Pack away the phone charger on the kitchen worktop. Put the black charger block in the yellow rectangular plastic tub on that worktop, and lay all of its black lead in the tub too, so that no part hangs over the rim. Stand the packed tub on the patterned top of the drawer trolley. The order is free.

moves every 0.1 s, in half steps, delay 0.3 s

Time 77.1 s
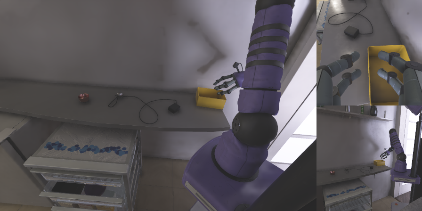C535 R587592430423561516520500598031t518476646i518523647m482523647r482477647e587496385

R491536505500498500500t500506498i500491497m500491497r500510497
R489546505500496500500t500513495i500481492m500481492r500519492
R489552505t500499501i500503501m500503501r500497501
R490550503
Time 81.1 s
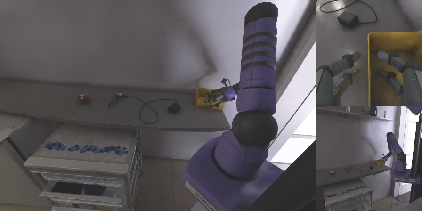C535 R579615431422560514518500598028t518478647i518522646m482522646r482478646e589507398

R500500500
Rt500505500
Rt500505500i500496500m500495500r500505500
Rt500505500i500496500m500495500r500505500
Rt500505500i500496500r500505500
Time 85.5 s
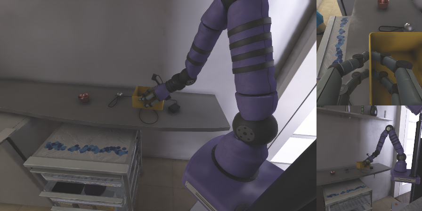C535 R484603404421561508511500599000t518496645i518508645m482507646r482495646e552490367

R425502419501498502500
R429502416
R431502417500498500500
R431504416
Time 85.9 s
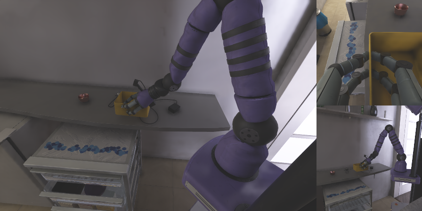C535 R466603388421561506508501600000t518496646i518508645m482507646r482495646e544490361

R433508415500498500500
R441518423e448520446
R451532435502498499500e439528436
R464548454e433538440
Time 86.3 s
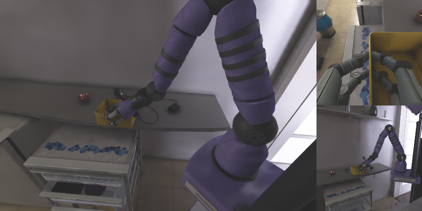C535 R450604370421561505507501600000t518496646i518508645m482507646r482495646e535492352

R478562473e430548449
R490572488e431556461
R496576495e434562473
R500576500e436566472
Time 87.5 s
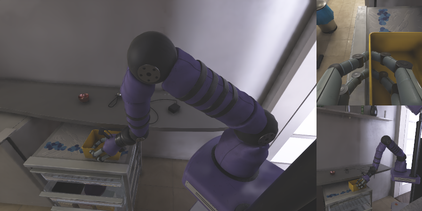C535 R438640353421561503505501600000t518496646i518508645m482507646r482495646e499523324

R502502499500502500500
hold
hold
Rt500522486i500470481m500465476r500531479
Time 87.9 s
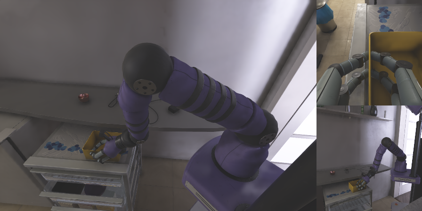C535 R438642353421561504505500600000t518496646i518508645m482507646r482495646e497527321

Rt500508496i500489495m500487494r500512494
Rt500499500i500501500m500500501r500499500
Rt500499500m500501500
R500502500t500499500i500501500m500501500r500499500
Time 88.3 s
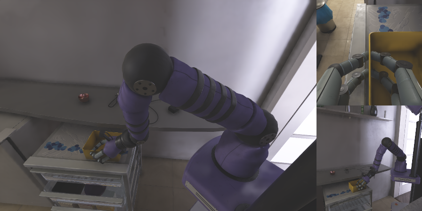C535 R438642353421561504505500600000t518495646i518508645m482507646r482495646e497527320

Rt500498499i500502499m500502499r500499499
Rt500494500i500505500m500505500r500494500
Rt500488500i500510500m500510499r500488500
Rt500491501i500508501m500508500r500490501
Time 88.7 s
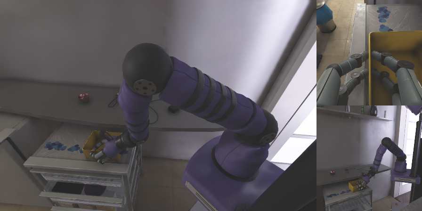C535 R438642353421561504505500600002t519493646i518510646m482510647r482493646e497527320

Ri500504501m500504500
Rr500498500
hold
R500496500
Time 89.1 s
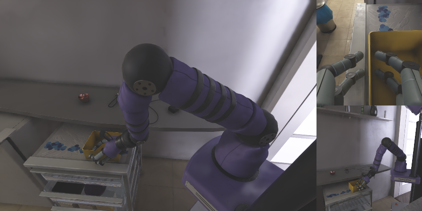C535 R438642353421561504505500600020t519482646i518518646m482518646r482483647e497527321

R502490501
R506480500
R508464500
R508450498
R510436499
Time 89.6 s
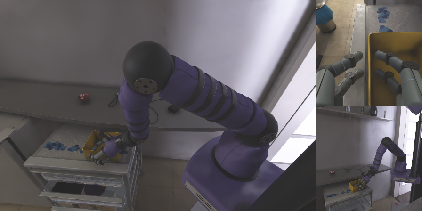C535 R438641354421561504505500600020t519482647i518518647m482518647r482482646e498526321

R509424502499498498500t500497500i500503500m500503500r500497500
R510414507499498496500t500492500i500508500m500509500r500492500
R514408513500498494500t500486500i500513500m500514500r500486500
R523408523500496492500t500483500i500517500m500517500r500483500
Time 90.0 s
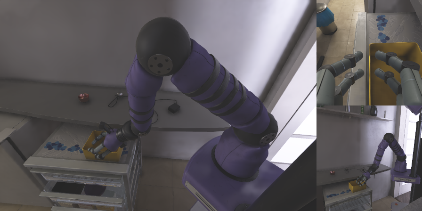C535 R440629353421561504505500600020t519482647i518518647m482518647r482482646e504516321

R534416534500494492500t500482500i500519500m500518500r500481500
R549434549499490490500t500486500i500516500m500516500r500484500
R562454557501488487500
R573472567501488487500r500495500
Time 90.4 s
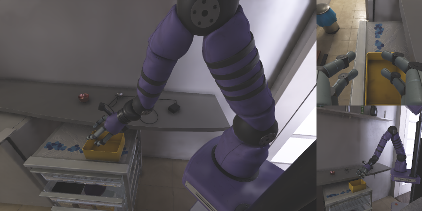C535 R445609357424565502503500600050t519466647i518532647m482532647r482468647e521499327

R577482568501486487500
R578490570502484485500
R578494570503484482500
R579494567503482481500
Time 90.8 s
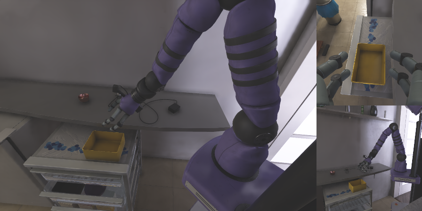C535 R459600370430571496494500600074t519455647i518545647m482545647r482455647e537489339

R581496567505478480500
R583498566506476478500
R583500566508476475500
R582502564509474473500e484510517
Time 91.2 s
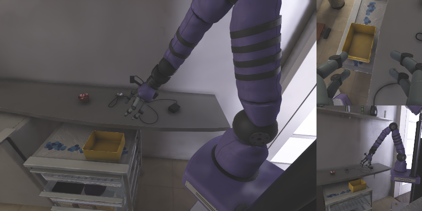C535 R477599385440579489482499598074t519455647i518545647m482545647r482455647e545486346

R582504562511470472500e477512515
R581508560515468471500
R585510559517468470500
R585514557519468470500
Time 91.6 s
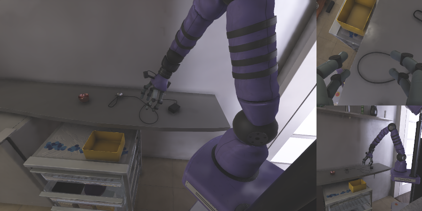C535 R493599398456588485466499594074t519455647i518545647m482545647r482455647e544487351

R582518554519468470500
R574518548519470472500
R563516540516474477500
R545510527512480484500
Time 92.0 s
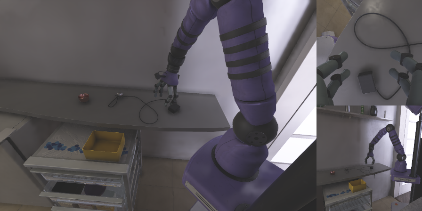C535 R515602413482598490441498581074t519455647i518545647m482545647r482455647e541489355

R528508517509488489500
R514504506505494495500
R504500501501498498500
hold
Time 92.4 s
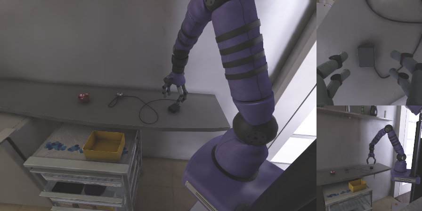C535 R527605421498600499428500569074t519455647i518545647m482545647r482455647e539491357

hold
R500508500t500502500i500498500m500497500r500503500
R502518499t500505500i500495500m500495500r500505500e487508504
R501530498
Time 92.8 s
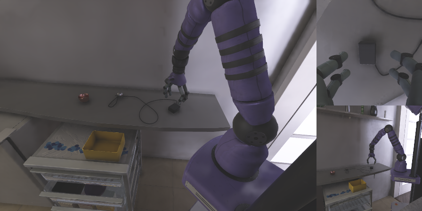C535 R528605421500600500426500568074t519455647i518545647m482545647r482455647e538491357

R503538497500502500500t500505500i500495500m500495500r500505500
R504544499t500504499i500494499m500494499r500506499
R501546498t500512498i500483497m500483497r500517497
R501538498t500501500i500499500m500499500r500501500
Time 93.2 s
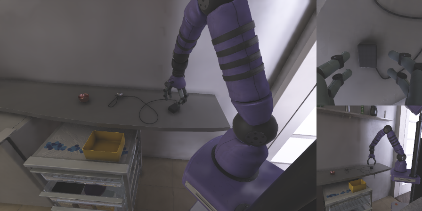C535 R529610421500600500427500568066t519459647i518541647m482541647r482459647e536493358

R502528499t500501501i500500501m500500501r500500501
R500518500t500503501i500499501m500499501r500498501
R500510500t500507500r500500501
Rt500505500m500495500
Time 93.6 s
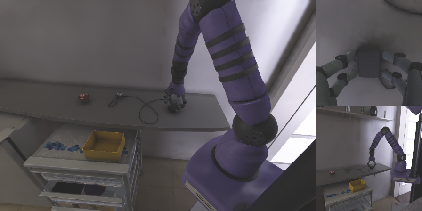C535 R529619421500600500427500569050t519466646i518532646m482532646r482468646e533496363

Rt500505500i500495500m500495500r500499500
Rt500501500i500495500
Ri500499500m500499500r500501500
R500500500t500513496i500483495m500483495r500519495
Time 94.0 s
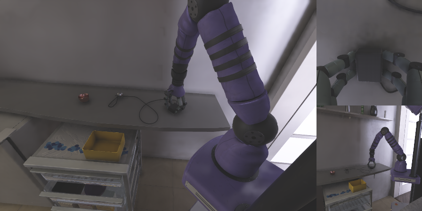C535 R529621421500600500427500568044t519470647i518531646m482531646r482466647e532498364

Rt500526490i500467486m500467487r500537487
Rt500535484i500456477m500457478r500545479
Rt500533485r500541481
Rt500532486
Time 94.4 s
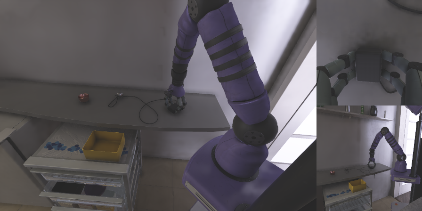C535 R529621421500600500427500568040t519472646i518528646m482527646r482471646e532498364

Rt500531487i500457479r500539483
R499496498502500499500t500530487m500459480r500538483
R493480491504498501500
R486460481505494503500
R477438469507488504500i500458480
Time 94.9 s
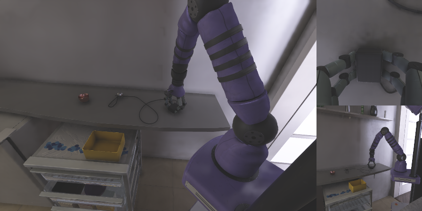C535 R529621421500600500427500568038t519473646i518528646m482527646r482473645e532498364

R465422456508484506500
R454416440510478506500
R447418428508472506500
R439428417506466507500
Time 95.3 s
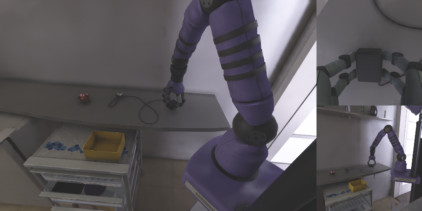C535 R525611416497600505423495563038t519473646i518528646m482527646r482473645e537492356

R435440414505464505500
R431448409505462505500
R430452405504462505500
R430456405502464506500
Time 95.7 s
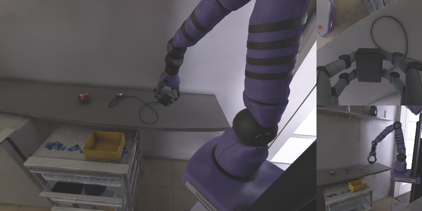C535 R513594400491599509411488544038t519473646i518528646m482527646r482473645e555483341

R428458406501466504500
R428458406501468504500
R428456406502470506500
R427458408500472506500
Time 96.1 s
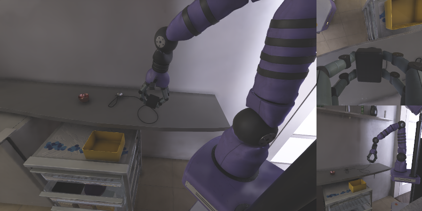C535 R497584379485598509403483517038t519473646i518528646m482527646r482473645e568480338

R425458409500472506500
R425456409500474506500
R425456411500476506500
R423454411500478506500e460506470
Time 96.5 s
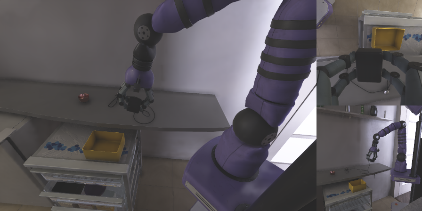C535 R481575358480598506402480495038t519473646i518528646m482527646r482473645e568480336

R423454411500478506500e457508464
R421454412500478508500
R417456419498480507500t500529488r500537484
R414456422498482507500
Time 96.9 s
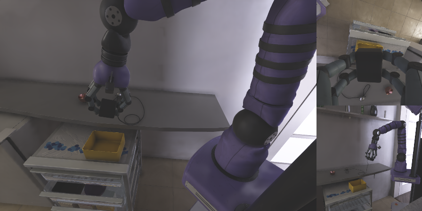C535 R464565339475597503406476478038t519473646i518528646m482527646r482473645e561481331

R409456428500484506500
R401458444500488506500
R396466469498494507500
R408490521497506503500
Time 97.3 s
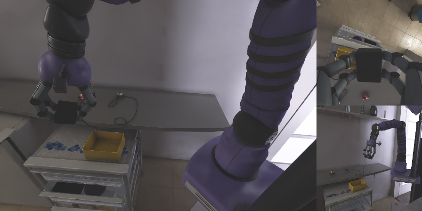C535 R445555320470595498411471464038t519473646i518528646m482527646r482473645e548485323

R432512575498518501500e427542508
R457526607499522498500
R478534616499524496500
R492538621499526496500
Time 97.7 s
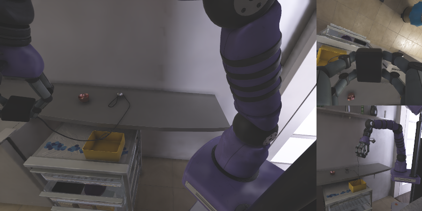C535 R425551319469595497412470465038t519473646i518528646m482527646r482473645e530494319

R500540618499526496500
R508540618499524496500
R518542617501524496500
R535542611500524494500
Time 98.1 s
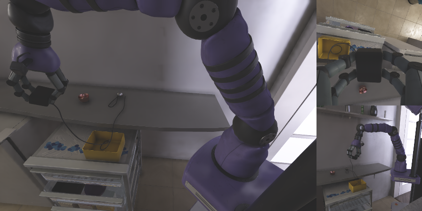C535 R420559345472596502406472482038t519473646i518528646m482527646r482473645e520500325

R545542595498522494500e503498524
R533526557e503496512
R511506518500504500500
hold
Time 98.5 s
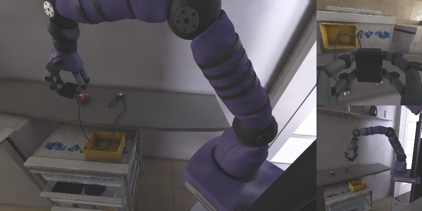C535 R426568370476597506403476500038t519473646i518528646m482527646r482473645e517502333

hold
hold
hold
hold
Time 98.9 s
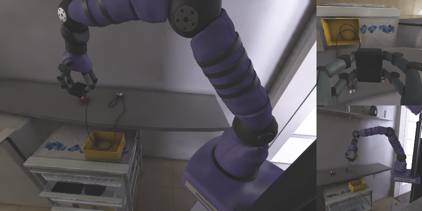C535 R429571375477597506403477503038t519473646i518528646m482527646r482473645e518501335

hold
R501498498
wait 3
R509510504499500498500
R518522505499502496500
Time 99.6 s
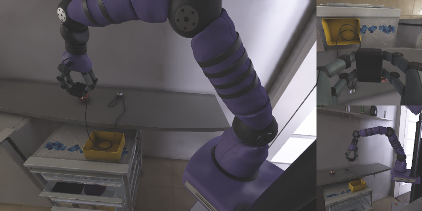C535 R429570374477597507403477503038t519473646i518528646m482527646r482473645e518501334

R527532507498502494500
R534540509498502494500
R541548513498504494500
R547554518498506494500
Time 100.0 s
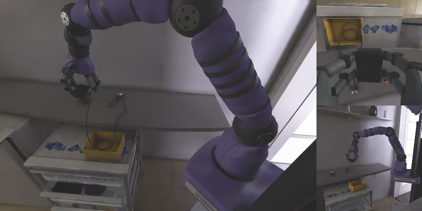C535 R431574375479598506402479504038t519473646i518528646m482527646r482473645e518501335

R549554520498508492500
R551552519498510492500
R556546514498510494500
R562540506496508495500
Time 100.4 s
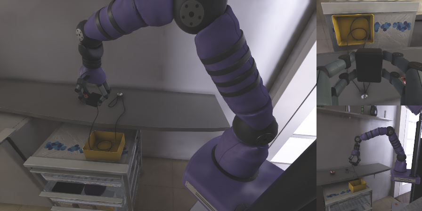C535 R441585378484599505402483508038t519473646i518528646m482527646r482473645e520499335

R564534492496506495500
R565532480499504496500t499529488i501458479m501459480r501537484
R561528466499500496500e528480480
R555526458499498496500
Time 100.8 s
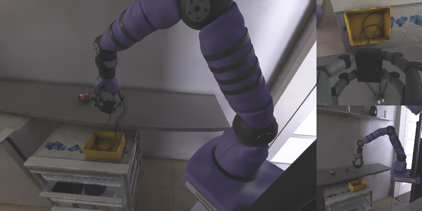C535 R453595380489599504402488515038t519473646i518528646m482527646r482473645e522497336

R542530449498494494500
R532536445498492494500
R513546449498492494500
R491552459498492492500
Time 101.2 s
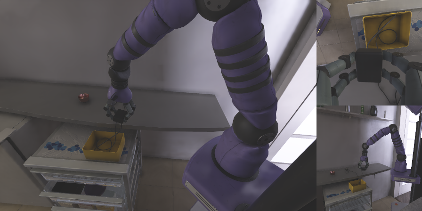C535 R466602373491600503402491515038t518473646i518528646m482527646r482473645e529493333

R465552481498494492500
R449548502498498492500
R439542513
R435538514497498497500
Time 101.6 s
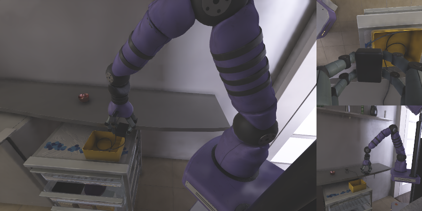C535 R467612363496600502400496508038t518473646i518528646m482527646r482473645e526495330

R432534511
R432534509500498500500
R437538505e452558501
R445546505500498500500
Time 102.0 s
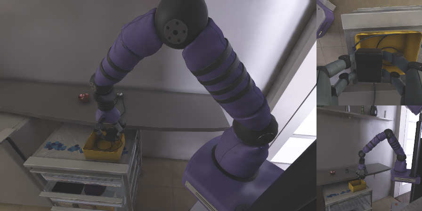C535 R454622365500600500400500507038t518473646i518528646m482527646r482473645e512506332

R466556505
R486562508
R500556508501502502500
R506550507
